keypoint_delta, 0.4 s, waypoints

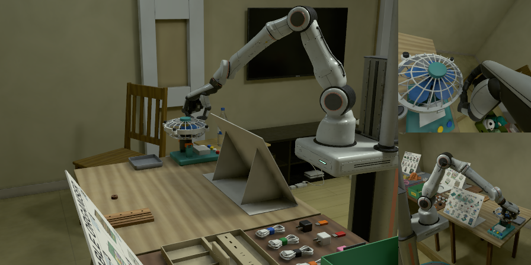R -25 465 1956, -9 99 -7, -93 -6 37, 0, tips 24 50 154, 28 80 157, 9 64 89, -14 61 80, -31 59 72. Base. Camera 631, 0 26 97, 100 1 0

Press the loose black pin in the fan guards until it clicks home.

R499497500505500496496500499t506522489i502479488m500500501r500500500l501500500 B500500500
